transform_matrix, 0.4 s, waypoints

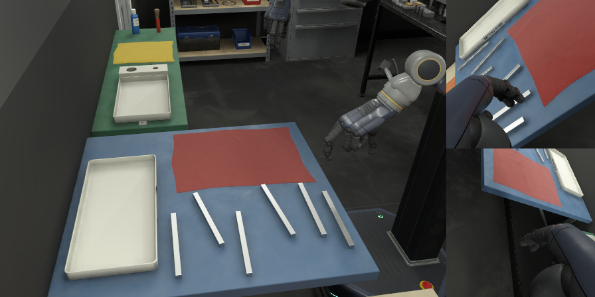R 394 -331 149, 0 0 -100, 51 86 0, 96, tips 15 -12 123, 24 105 124, 6 106 125, -10 40 67, -21 38 62. L 381 278 97, 0 0 -100, -100 1 0, 87, tips 15 5 124, 24 -95 126, 6 -99 125, -10 -41 66, -21 -39 60. Base. Camera 777 1003 630, -11 -82 -56, -99 14 0
right matrix: -0.863 0.505 0.002 0.394 0.505 0.863 0.001 -0.331 -0.001 0.002 -1.000 0.149; gripper: 0.096; thumb: 0.015 -0.012 0.123; index: 0.024 0.105 0.124; middle: 0.006 0.106 0.125; ring: -0.010 0.040 0.067; little: -0.021 0.038 0.062
left matrix: -0.015 -1.000 0.001 0.381 -1.000 0.015 -0.001 0.278 0.001 -0.001 -1.000 0.097; gripper: 0.087; thumb: 0.015 0.005 0.124; index: 0.024 -0.095 0.126; middle: 0.006 -0.099 0.125; ring: -0.010 -0.041 0.066; little: -0.021 -0.039 0.060
base: 0.000 0.000 0.000

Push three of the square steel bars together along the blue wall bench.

right matrix: -0.863 0.505 0.002 0.394 0.505 0.863 0.001 -0.331 -0.001 0.001 -1.000 0.149; index: 0.023 0.106 0.124; ring: -0.010 0.040 0.066; little: -0.021 0.038 0.060
left matrix: -0.014 -1.000 0.002 0.417 -1.000 0.014 -0.001 0.343 0.001 -0.002 -1.000 0.068; gripper: 0.050; thumb: 0.015 -0.017 0.124; index: 0.024 -0.075 0.125; middle: 0.006 -0.080 0.125
